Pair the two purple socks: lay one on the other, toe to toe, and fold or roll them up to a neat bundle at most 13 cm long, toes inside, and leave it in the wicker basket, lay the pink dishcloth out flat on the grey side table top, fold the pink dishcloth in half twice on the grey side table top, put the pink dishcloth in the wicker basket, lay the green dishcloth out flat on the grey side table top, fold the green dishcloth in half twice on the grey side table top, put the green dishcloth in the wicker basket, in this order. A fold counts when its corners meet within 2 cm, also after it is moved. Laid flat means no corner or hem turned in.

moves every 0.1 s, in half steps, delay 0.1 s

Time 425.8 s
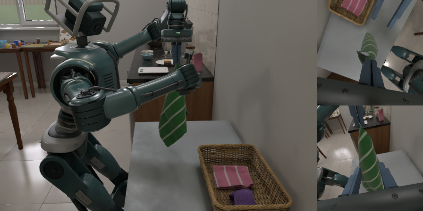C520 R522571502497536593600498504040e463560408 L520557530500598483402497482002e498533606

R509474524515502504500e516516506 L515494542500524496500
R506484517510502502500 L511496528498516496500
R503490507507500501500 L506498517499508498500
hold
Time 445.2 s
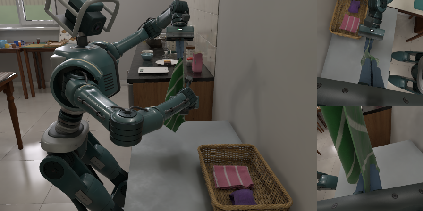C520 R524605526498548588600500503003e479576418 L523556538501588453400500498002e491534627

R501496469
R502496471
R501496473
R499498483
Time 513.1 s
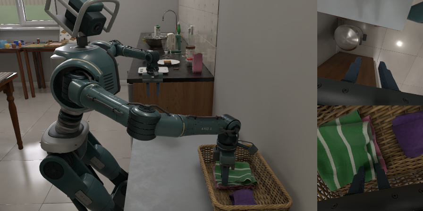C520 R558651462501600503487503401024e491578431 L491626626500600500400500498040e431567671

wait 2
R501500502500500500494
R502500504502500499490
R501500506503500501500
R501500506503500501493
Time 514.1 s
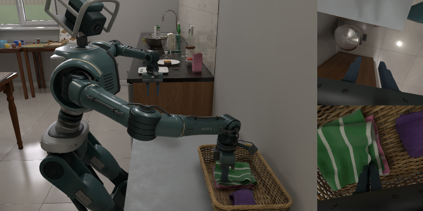C520 R558651464501600505487505401002e491579431 L491626626500600500400500498040e431567671

hold
R500500500
hold
hold
R502488504504500498500
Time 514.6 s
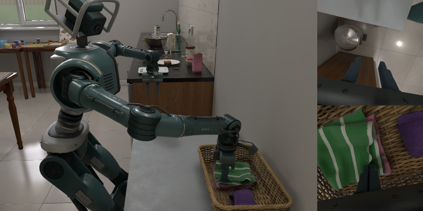C520 R558651464501600506487506401002e491579431 L491626626500600500400500498040e431567671

R503476505508500498500
R503468507510500498500
R503466505511500499500
R504468498511500499500
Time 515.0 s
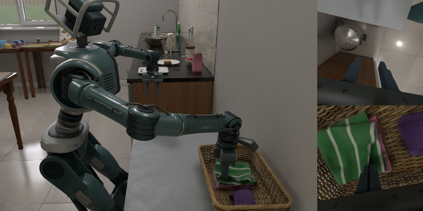C520 R559646465502599512487512402002e490577429 L491626626500600500400500498040e431567671

R506474489511500499500
R507484481510500498500
R507494477510500498500e490494489
R504500485
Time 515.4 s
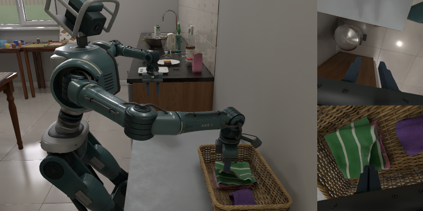C520 R560641463503598519487519403002e488576427 L491626626500600500400500498040e431567671

R502500495
hold
hold
hold
R500508491506500499500
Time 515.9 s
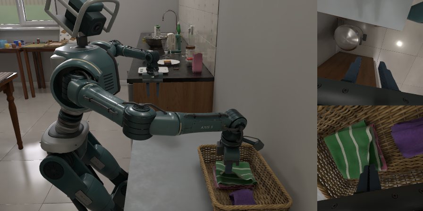C520 R560641461503598521487521403002e488576427 L491626626500600500400500498040e431567671

R499516485513500499500
R498526486517500499500
R498528492516500497500
R500530496516500497500
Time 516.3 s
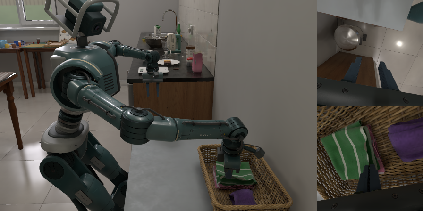C520 R560646459504595531488531406002e486579425 L491626626500600500400500498040e431567671

R500526496514500498500
R499516498
hold
R500500500
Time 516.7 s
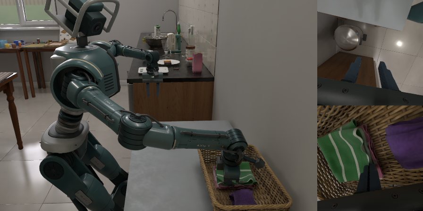C520 R560649458505593537488537408002e485582425 L491626626500600500400500498040e431567671

hold
R500500500500500500512
hold
R500498500
hold
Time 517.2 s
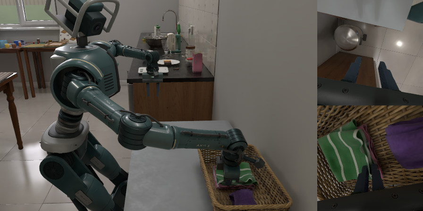C520 R560649458505593537488537408013e485582425 L491626626500600500400500498040e431567671

hold
R499502494492500502500
R498502486478500504500
R498502481467500505500
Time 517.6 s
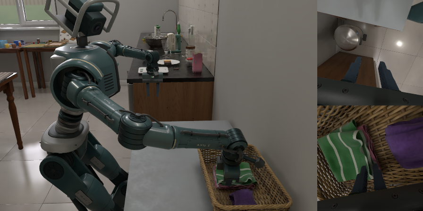C520 R560649457504594533488533406014e486581426 L491626626500600500400500498040e431567671

R497502479462500504500
R497488484467500505500
R499466494478500504500
R501450502484500503500
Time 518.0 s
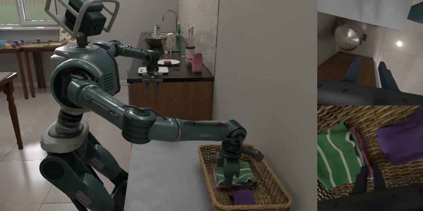C520 R559647453501600509487509401014e488577428 L491626626500600500400500498040e431567671

R499446503486500502500e509468505
R499460503489500501500e505472502
R498482501
hold
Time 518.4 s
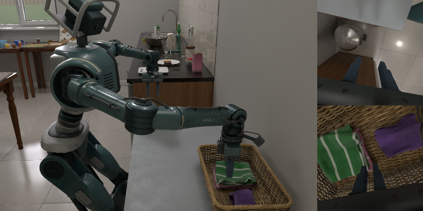C520 R559638454501600500487500401014e489572428 L491626626500600500400500498040e431566671

hold
R501496502500500500540
R497476508500496500540
R489452519500490500540
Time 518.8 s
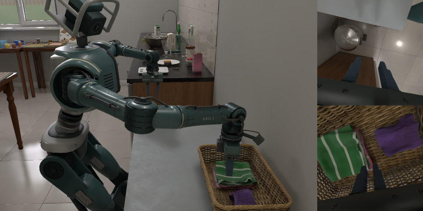C520 R559637454500600500487500401022e489571428 L491626626500600500400500498040e431566671

R474438534500484500533
R463436548500482500500
R461446549501484502500
R466464540501488502500
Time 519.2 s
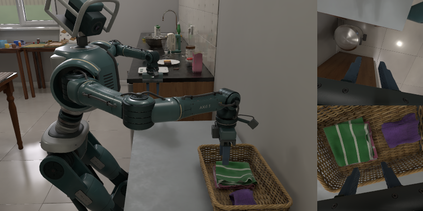C520 R553624462501600500499500400058e487567425 L491626626500600500400500498040e431566671

R480484523
R493496508
hold
hold
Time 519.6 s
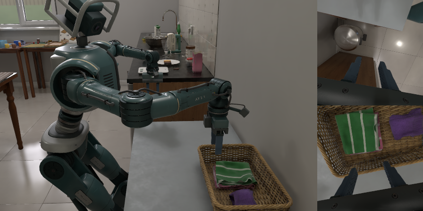C520 R550621467500600500502500400060e487566425 L491626626500600500400500498040e431566671

R482492500500500500510
R460482499
R437470497e461486465
R421464497e453484460
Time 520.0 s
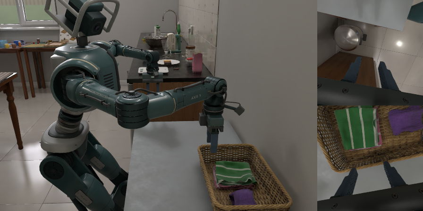C520 R542617466500600500502500400060e482564421 L491626626500600500400500498040e431566671

R417462497e448486460
R420466500e454488468
R435472497
R451478499
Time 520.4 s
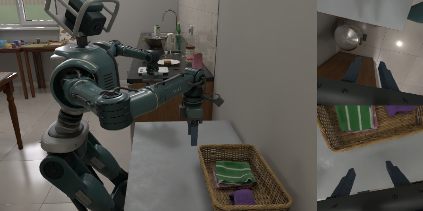C520 R526610466501600500502500400070e472562413 L491626626500600500400500498040e431566671

R473488499
hold
hold
hold
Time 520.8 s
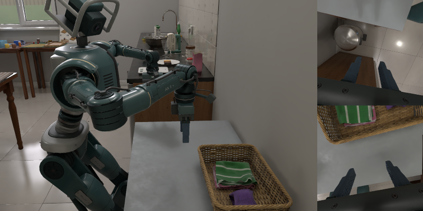C520 R522608466500600500502500400070e470562412 L491626626500600500400500498040e431566671

hold
hold
hold
hold
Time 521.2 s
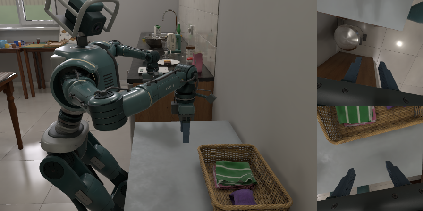C520 R522608466500600500502500400070e470562412 L491626626500600500400500498040e431566671

hold
hold
hold
hold
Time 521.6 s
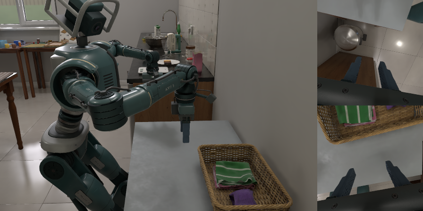C520 R522608466500600500502500400070e470562412 L491626626500600500400500498040e431566671

done
